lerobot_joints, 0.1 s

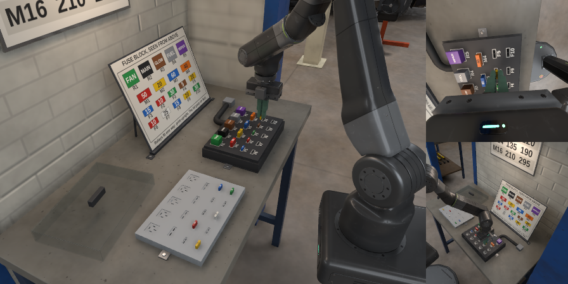R joints 41 39 88 0 54 -120, 391 -369 70, 0 0 -100, -98 18 0, 4. Torso joints 500. Base. Camera 279 631 653, 23 -79 -58, -96 -27 -1
{"j1.pos": 40.6, "j2.pos": 38.6, "j3.pos": 87.6, "j4.pos": 0.4, "j5.pos": 53.7, "j6.pos": -120.4, "grip.pos": 4, "t1.pos": 500.2, "forward.pos": 0.0, "left.pos": 0.0, "turn_left.pos": 0.0}

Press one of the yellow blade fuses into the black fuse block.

{"j1.pos": 43.4, "j2.pos": 41.3, "j3.pos": 84.1, "j4.pos": 0.0, "j5.pos": 54.3, "j6.pos": -123.0, "grip.pos": 0, "t1.pos": 500.2, "forward.pos": 0.0, "left.pos": 0.0, "turn_left.pos": 0.0}
